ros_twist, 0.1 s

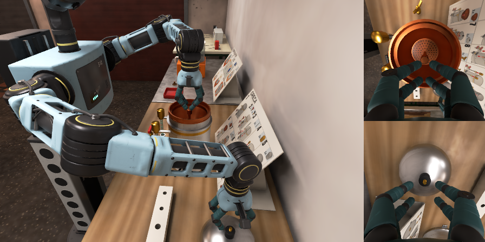R 587 -316 96, 1 0 -100, -99 -16 -1, 41, tips 19 -29 131, 19 28 131, -19 29 131, -19 -29 131. L 451 -1 284, -2 1 -100, 100 -3 -2, 13, tips 19 17 130, 19 -13 129, -19 -10 128, -19 10 128. Base. Camera 492 -646 634, -9 83 -55, 100 10 -2

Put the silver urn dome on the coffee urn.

right_twist: {linear: {x: 0.000, y: 0.005, z: -0.068}, angular: {x: 0.00, y: 0.00, z: 0.00}}
right_gripper: {position: 0.041}
right_thumb: {thumb_x: 0.000, thumb_y: 0.000, thumb_z: 0.000}
right_index: {index_x: 0.000, index_y: 0.000, index_z: 0.000}
right_middle: {middle_x: 0.000, middle_y: 0.000, middle_z: 0.000}
right_ring: {ring_x: 0.000, ring_y: 0.000, ring_z: 0.000}
left_twist: {linear: {x: -0.047, y: 0.171, z: 0.056}, angular: {x: 0.00, y: 0.00, z: -0.33}}
left_gripper: {position: 0.021}
left_thumb: {thumb_x: 0.000, thumb_y: 0.000, thumb_z: 0.000}
left_index: {index_x: 0.000, index_y: 0.000, index_z: 0.000}
left_middle: {middle_x: 0.000, middle_y: 0.000, middle_z: 0.000}
left_ring: {ring_x: 0.000, ring_y: 0.000, ring_z: 0.000}
cmd_vel: {linear: {x: 0.000, y: 0.000}, angular: {z: 0.00}}
